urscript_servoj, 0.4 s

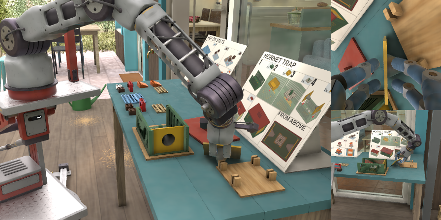R joints -13 68 60 38 73 50, 898 293 64, -35 53 -78, 44 -64 -63, 17, tips 19 -17 147, 18 17 147, -18 16 147, -18 -16 146. Torso joints 433. Base. Camera 1406 -369 466, -71 62 -34, 66 75 0
servoj([-0.2206, 1.1831, 1.0410, 0.6680, 1.2707, 0.8776])
rq_move(220)
set_thumb([0.019, -0.017, 0.147])
set_index([0.018, 0.017, 0.147])
set_middle([-0.018, 0.016, 0.147])
set_ring([-0.018, -0.016, 0.146])
set_torso([0.433])
set_base([0.000, 0.000, 0.0000])

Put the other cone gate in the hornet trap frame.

servoj([-0.2288, 1.1877, 1.0518, 0.6743, 1.2535, 0.8730])
rq_move(222)
set_thumb([0.019, -0.016, 0.146])
set_index([0.018, 0.016, 0.147])
set_middle([-0.018, 0.015, 0.147])
set_ring([-0.018, -0.017, 0.147])
set_base([0.000, 0.000, 0.0001])
